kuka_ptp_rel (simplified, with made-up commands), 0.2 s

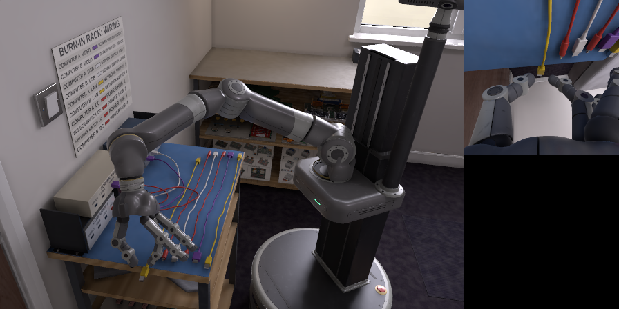R joints 30 65 73 68 -59 81 -144, 749 169 39, 5 48 -87, -85 48 22, 25, tips 0 -25 176, 30 124 157, 0 23 178, -30 122 160. Torso joints 534. Base. Camera 811 856 756, -34 -78 -52, -92 38 3

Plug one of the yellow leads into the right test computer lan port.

PTP_REL {A1 2.55, A2 0.61, A3 0.98, A4 4.90, A5 0.23, A6 -5.95, A7 1.98}
GRIP(25.1)
